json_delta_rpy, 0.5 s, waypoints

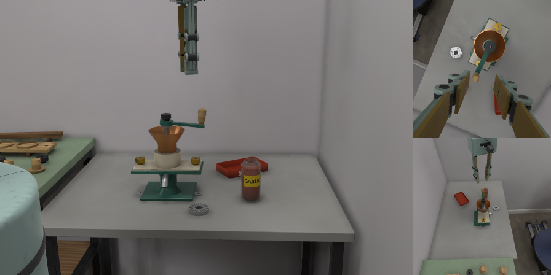R 403 -733 369, -1 0 -100, 89 -45 0, 48. Base. Camera -550 45 512, 72 -64 -27, -66 -75 -1

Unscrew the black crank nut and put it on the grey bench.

{"arm": {"position": {"x": 16.5, "y": 18.1, "z": -5.8}, "rotation": {"roll": 0.0, "pitch": -0.3, "yaw": -40.3}}, "base": {"forward": 0.2, "left": 0.2, "turn_left": 0.0}}
